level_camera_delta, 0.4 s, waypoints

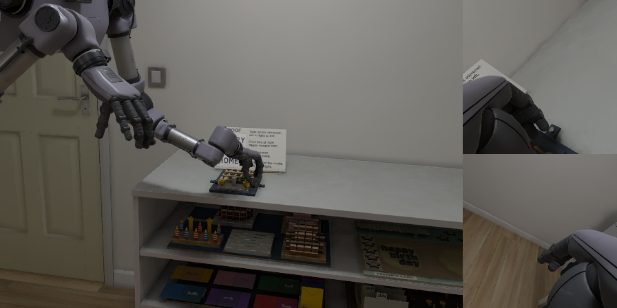R -204 213 893, 0 100 0, 90 0 -43, 96, tips 15 -12 123, 26 105 124, 5 106 125, -16 106 122, -40 102 103. L 96 510 1584, 17 97 20, -64 26 -72, 25, tips 14 -30 123, 23 -70 126, 5 -70 125, -11 -40 66, -27 -38 59. Base. Camera 558, 1 26 97, 100 -4 0

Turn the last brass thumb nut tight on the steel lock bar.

R500500500 L499503478500494500505t502506501i500501500m500500500r500499499l500500500 B500500500
